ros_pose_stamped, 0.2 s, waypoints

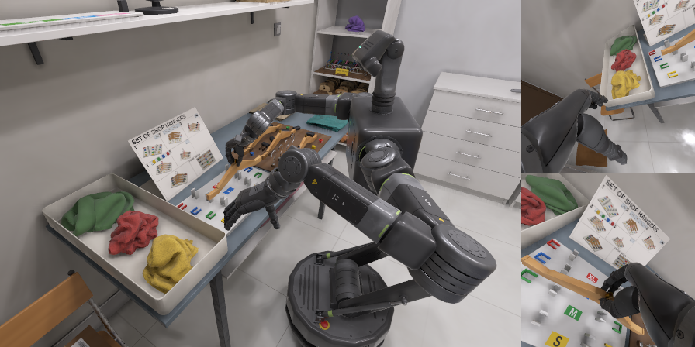R 518 -60 182, 0 0 -100, 92 -40 0, 9, tips 15 36 124, 24 60 125, 6 59 125, -10 42 56, -22 42 51. L 356 383 294, 0 0 -100, -100 0 0, 96, tips 15 12 123, 21 -106 124, 4 -106 125, -13 -107 122, -28 -104 102. Base. Camera 250 896 806, 14 -81 -57, -99 -17 0
right_pose: {position: {x: 0.5177, y: -0.0597, z: 0.1819}, orientation: {x: -0.836, y: -0.548, z: 0.000, w: 0.002}}
right_gripper: {position: 0.0088}
right_thumb: {thumb_x: 0.0152, thumb_y: 0.0357, thumb_z: 0.1243}
right_index: {index_x: 0.0239, index_y: 0.0596, index_z: 0.1250}
right_middle: {middle_x: 0.0059, middle_y: 0.0594, middle_z: 0.1251}
right_ring: {ring_x: -0.0104, ring_y: 0.0421, ring_z: 0.0564}
right_little: {little_x: -0.0219, little_y: 0.0417, little_z: 0.0514}
left_pose: {position: {x: 0.3562, y: 0.3832, z: 0.2941}, orientation: {x: 0.707, y: -0.707, z: 0.000, w: 0.002}}
left_gripper: {position: 0.0960}
left_thumb: {thumb_x: 0.0151, thumb_y: 0.0120, thumb_z: 0.1231}
left_index: {index_x: 0.0211, index_y: -0.1057, index_z: 0.1242}
left_middle: {middle_x: 0.0040, middle_y: -0.1062, middle_z: 0.1253}
left_ring: {ring_x: -0.0125, ring_y: -0.1069, ring_z: 0.1215}
left_little: {little_x: -0.0281, little_y: -0.1044, little_z: 0.1022}
base: {forward: 0.0000, left: 0.0000, turn_left: 0.000}

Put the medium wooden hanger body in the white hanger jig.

right_pose: {position: {x: 0.5213, y: -0.0513, z: 0.1507}, orientation: {x: -0.836, y: -0.549, z: -0.002, w: 0.002}}
right_gripper: {position: 0.0000}
right_thumb: {thumb_x: 0.0173, thumb_y: 0.0542, thumb_z: 0.1171}
right_index: {index_x: 0.0220, index_y: 0.0509, index_z: 0.1217}
right_middle: {middle_x: 0.0054, middle_y: 0.0499, middle_z: 0.1208}
right_ring: {ring_x: -0.0102, ring_y: 0.0419, ring_z: 0.0565}
right_little: {little_x: -0.0214, little_y: 0.0412, little_z: 0.0517}
left_pose: {position: {x: 0.3559, y: 0.3826, z: 0.2940}, orientation: {x: 0.707, y: -0.707, z: 0.000, w: 0.002}}
base: {forward: 0.0000, left: -0.0002, turn_left: 0.000}
